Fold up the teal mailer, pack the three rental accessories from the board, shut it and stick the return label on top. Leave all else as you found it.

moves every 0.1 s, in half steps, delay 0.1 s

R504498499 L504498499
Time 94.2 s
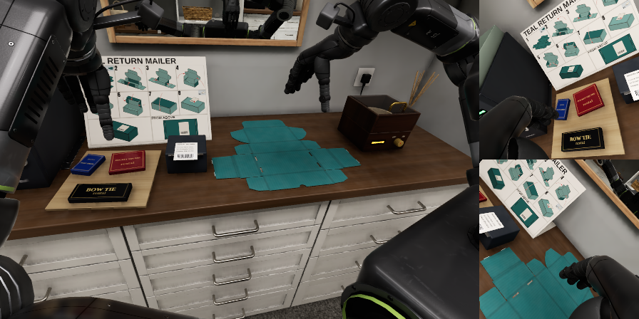C536 R541550383500600500450500586096t515488623i521606624m504606625r487607622l472604602e626524383 L443552348500600500550500414096t515512623i521394624m504394625r487393622l472396602e448552266

E490502
E465508
L503496500 E431515
E401521
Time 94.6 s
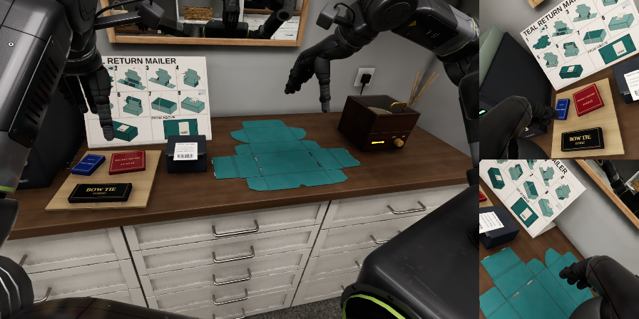C536 R541550383500600500450500586096t515488623i521606624m504606625r487607622l472604602e626524383 L443552348500600500550500414096t515512623i521394624m504394625r487393622l472396602e448552265

R503498500 E386524
E391523
E415518
hold
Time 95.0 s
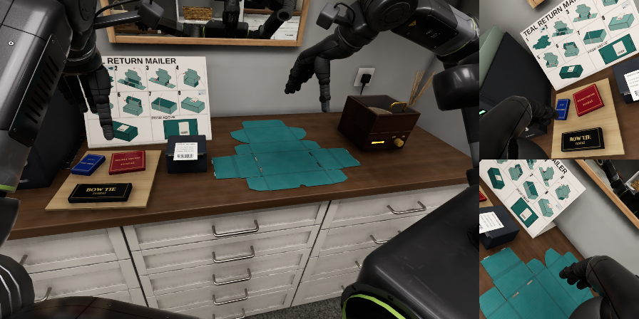C536 R541550383500600500450500586096t515488623i521606624m504606625r487607622l472604602e626524383 L443552348500600500550500414096t515512623i521394624m504394625r487393622l472396602e448552266

hold
hold
hold
hold
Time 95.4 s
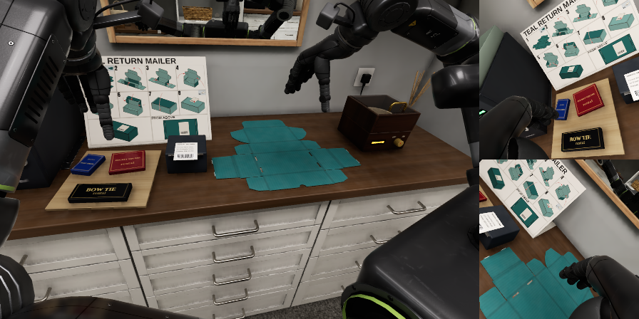C536 R541550383500600500450500586096t515488623i521606624m504606625r487607622l472604602e626524383 L443552348500600500550500414096t515512623i521394624m504394625r487393622l472396602e448552266

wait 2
E505501
E526502
E558504
E591506
E612508
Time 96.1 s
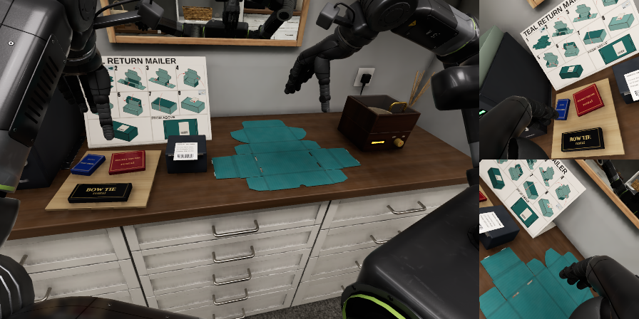C536 R541550383500600500450500586096t515488623i521606624m504606625r487607622l472604602e626524383 L443552348500600500550500414096t515512623i521394624m504394625r487393622l472396602e448552266

E616508
E599507
E567504
hold
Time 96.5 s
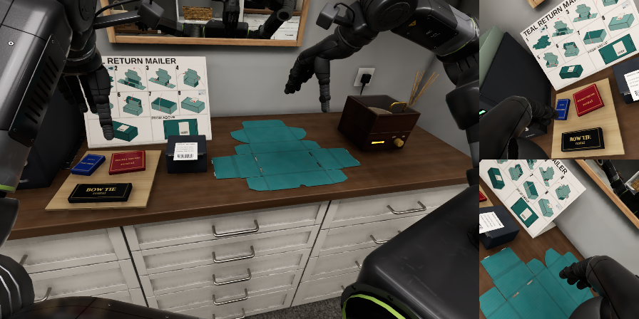C536 R541550383500600500450500586096t515488623i521606624m504606625r487607622l472604602e626524383 L443552348500600500550500414096t515512623i521394624m504394625r487393622l472396602e448552266

hold
hold
hold
hold
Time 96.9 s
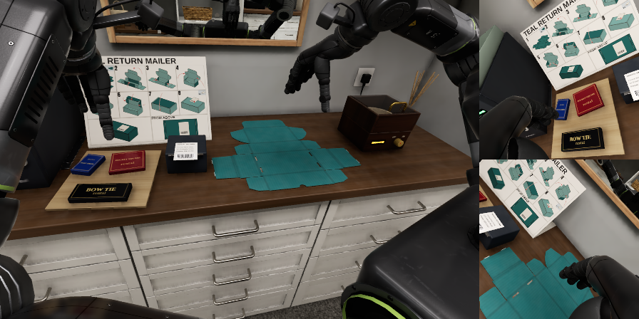C536 R541550383500600500450500586096t515488623i521606624m504606625r487607622l472604602e626524383 L443552348500600500550500414096t515512623i521394624m504394625r487393622l472396602e448552266

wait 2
B498500493
B494500478
B490500460
B486500445
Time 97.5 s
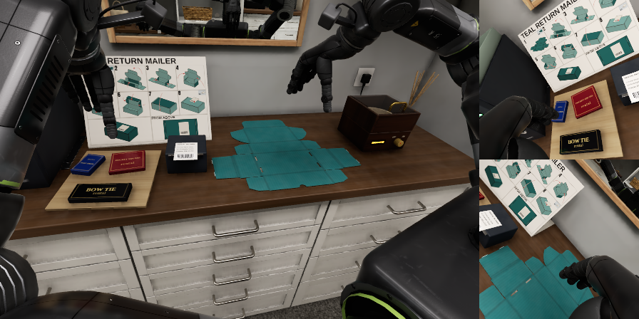C536 R543550383501600500452501588096t515488623i521606624m504606625r487607622l472604602e629524381 L444552351500600500548500412096t515512623i521394624m504394625r487393622l472396602e449552268

B484500437
B484501434
B485501438
B487500448
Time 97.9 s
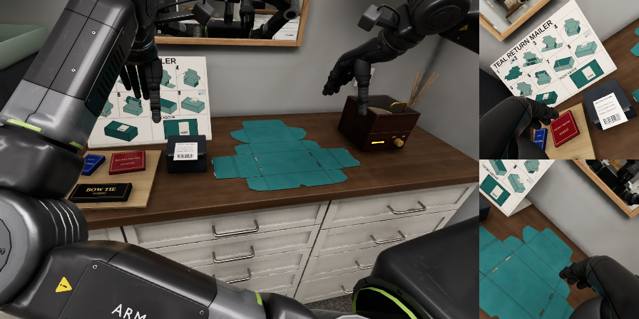C536 R565550382500600500468500595096t515488623i521606624m504606625r487607622l472604602e649524366 L462552367500600500532500405096t515512623i521394624m504394625r487393622l472396602e451552286

B491500465
B496500482
hold
hold
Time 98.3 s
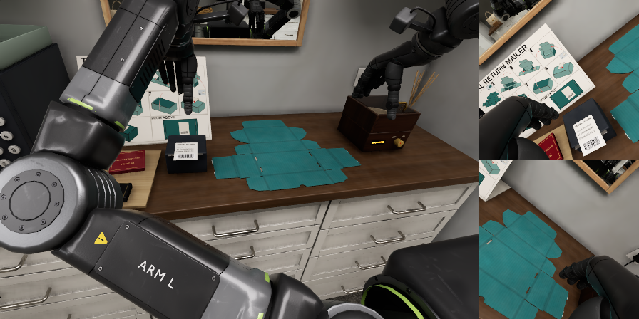C536 R578550380500600500479500598096t515488623i521606624m504606625r487607622l472604602e660524354 L474552377500600500521500402096t515512623i521394624m504394625r487393622l472396602e454552297

hold
hold
hold
hold
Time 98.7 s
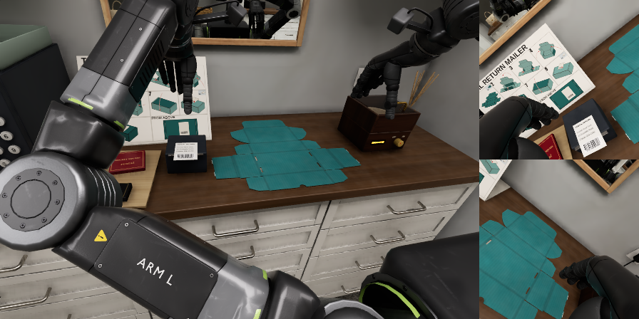C536 R578550380500600499479501598096t515488623i521606624m504606625r487607622l472604602e660524354 L474552377500600500521500402096t515512623i521394624m504394625r487393622l472396602e454552297

hold
hold
hold
R498502495498500503500
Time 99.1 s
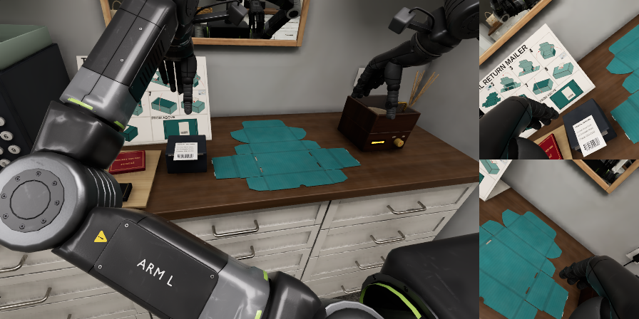C536 R578550380500600500479500598096t515488623i521606624m504606625r487607622l472604602e660524354 L474552377500600500521500402096t515512623i521394624m504394625r487393622l472396602e454552297

R490508490490500510500
R478514483479500520500e504512509
R466520474470502529500e505518512
R455522466461504537500e507524516
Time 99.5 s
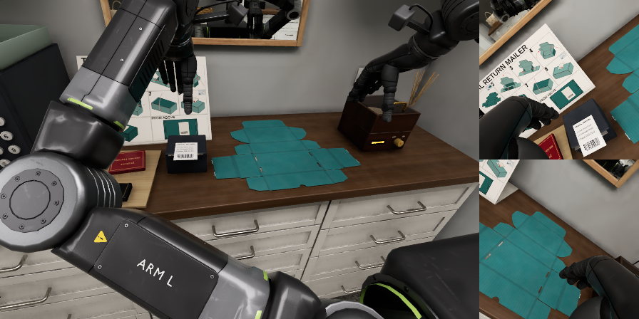C536 R574552378491599491478507597096t515488623i521606624m504606625r487607622l472604602e660526355 L474552377500600500521500402096t515512623i521394624m504394625r487393622l472396602e454552297

R445518455448508547500e509534521
R439508449437512554500e511536522
R436494443424518558500e514544524
R436476443410524562500e514548524
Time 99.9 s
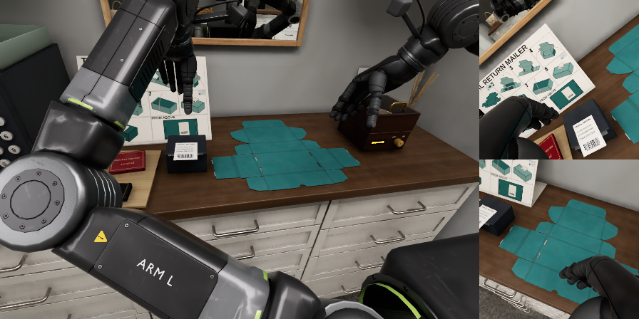C536 R561555368460582459478535591096t515488623i521606624m504606625r487607622l472604602e662531359 L474552377500600500521500402096t515512623i521394624m504394625r487393622l472396602e454552297

R440456452397530561500e516554525
R447434468382536562500e518560524
R458414493371542558500e521566523
R474404526358544556500e522572522
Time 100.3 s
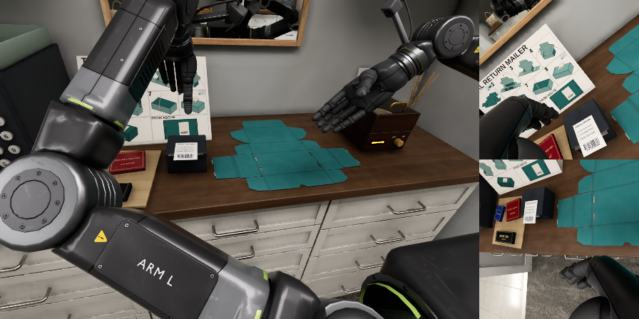C536 R548543359426518435470578555096t515488623i521606624m504606625r487607622l472604602e664541363 L474552377500600500521500402096t515512623i521394624m504394625r487393622l472396602e454552297

R491404564348544550500e520570518
R508418603341544546500e524574514
R526440637333542544500e525572509
R542476662332538541500e528570504
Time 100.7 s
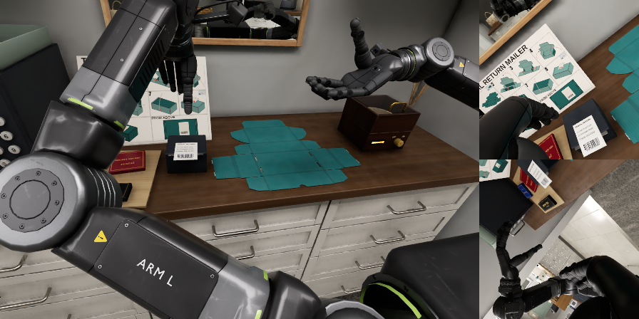C536 R546523375419443484447582478096t515488623i521606624m504606625r487607622l472604602e669554367 L474552377500600500521500402096t515512623i521394624m504394625r487393622l472396602e454552297

R557516677331536540500
R565556674334534537500
R571594667336534538500
R574624645343532538500
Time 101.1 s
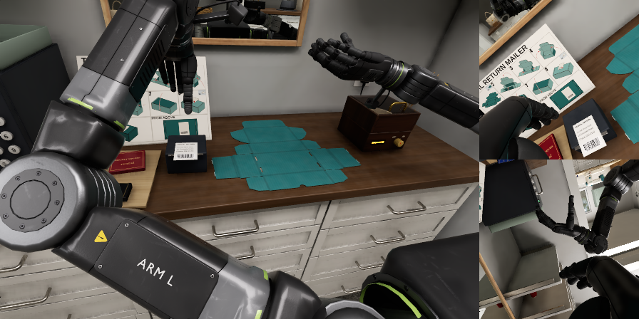C536 R559531416444463574420499440096t515488623i521606624m504606625r487607622l472604602e675569367 L474552377500600500521500402096t515512623i521394624m504394625r487393622l472396602e454552297

R575646620353532537500
R571654590364530533500
R566654562378530530500
R559648538389530525500
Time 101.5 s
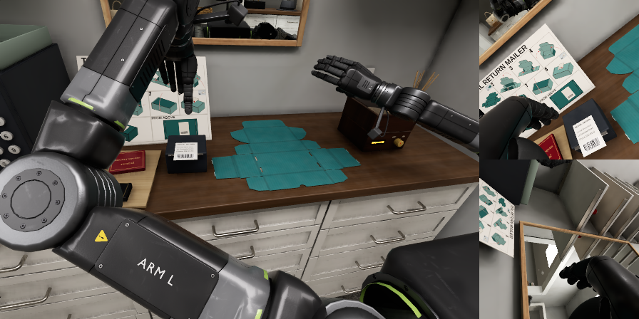C536 R571559435461525589419445480096t515488623i521606624m504606625r487607622l472604602e678578365 L474552377500600500521500402096t515512623i521394624m504394625r487393622l472396602e454552297

R551634515406526520500
R543614501419524517500
R535592495435520514500
R527570492448516510500
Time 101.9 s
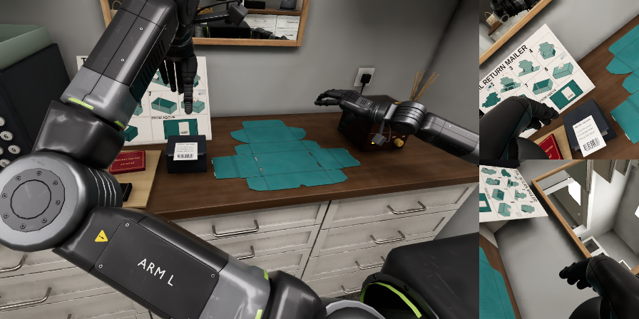C536 R581587437468569565429437532096t515488623i521606624m504606625r487607622l472604602e681584363 L474552377500600500521500402096t515512623i521394624m504394625r487393622l472396602e454552297

R518546492467512506500
R510524494482506504500
hold
R502498497498500499500
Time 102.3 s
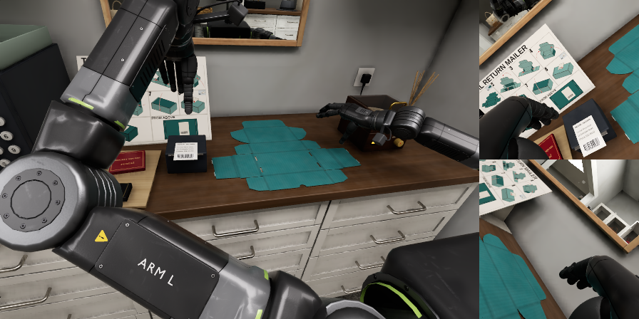C536 R584596435468580551434443549096t515488623i521606624m504606625r487607622l472604602e683587361 L474552377500600500521500402096t515512623i521394624m504394625r487393622l472396602e454552297

hold
R501498498
hold
Li499500500m500504500
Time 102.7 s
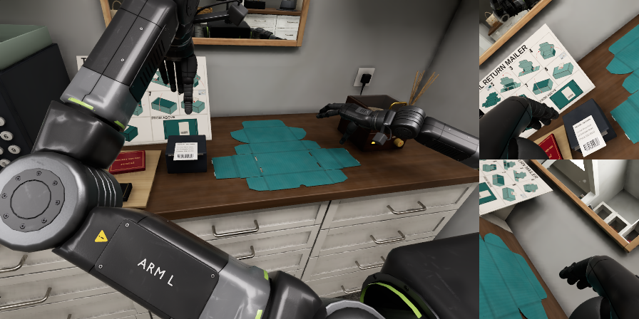C536 R584596435469580551434443549096t515488623i521606624m504606625r487607622l472604602e683586361 L474552377500600500521500402096t515512623i521394624m504394625r487393622l472396602e454552297

Li498500500m500524497r500516501l500505502
Li496500500m501550480r500543492l502529507
Li495500500m502554456r502562465l506558491
Lm502533457r503547448l507558463
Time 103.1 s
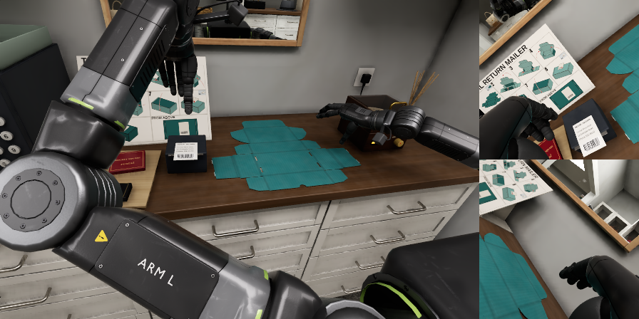C536 R584596435469580551434443549096t515488623i521606624m504606625r487607622l472604602e683586361 L474552377500600500521500402083t515512623i518395624m505434614r487426618l473415608e454552297

Lm501512474l505532455
hold
Lm500501495l500499487
Lr500499496
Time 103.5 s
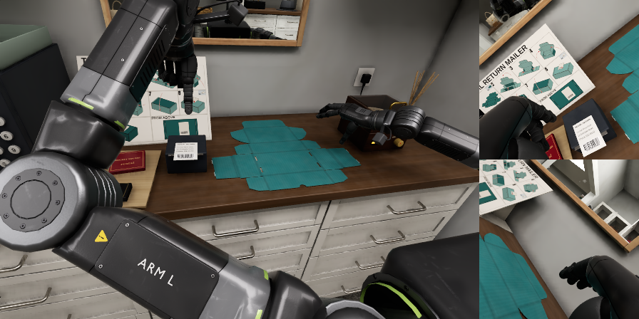C536 R584596435469580551434443549096t515488623i521606624m504606625r487607622l472604602e683586361 L474552377500600500521500402071t515512623i515396624m506456578r490460570l479461564e454552297

Ri499500500m500496500 Ll500500497
Ri498500500m500476497r500484501l500495503 Lr500500498
Ri496500500m501449480r500456492l502471507 Lr500500499
Ri495500500m502446456r502438465l507442492
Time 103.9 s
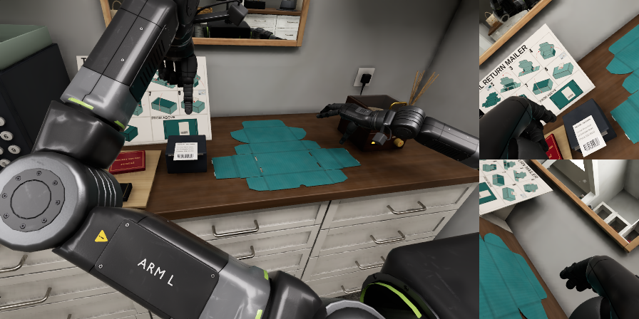C536 R584596435469580551434443549094t515488623i520606624m504590624r487596623l472601604e683586362 L474552377500600500521500402071t515512623i515396624m506456574r490460567l479461560e454552297

Rm502467457r503453448l507442463
Rm501489474r502480456l504467453
Rl500494468
Rm500499495l500502488
